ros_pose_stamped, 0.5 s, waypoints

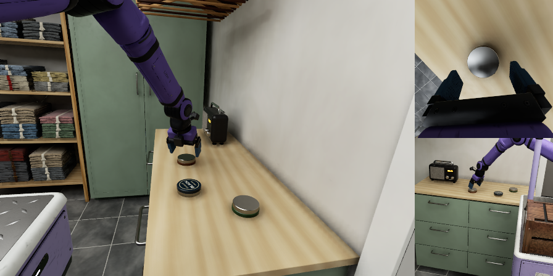R 610 666 60, 18 34 -92, 89 -46 0, 94. Camera 521 -122 360, 21 93 -30, 98 -20 5
pose: {position: {x: 0.6096, y: 0.6658, z: 0.0601}, orientation: {x: -0.838, y: -0.511, z: -0.166, w: 0.101}}
gripper: {position: 0.0940}

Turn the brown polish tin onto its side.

pose: {position: {x: 0.6195, y: 0.6878, z: 0.0226}, orientation: {x: -0.832, y: -0.507, z: -0.193, w: 0.119}}
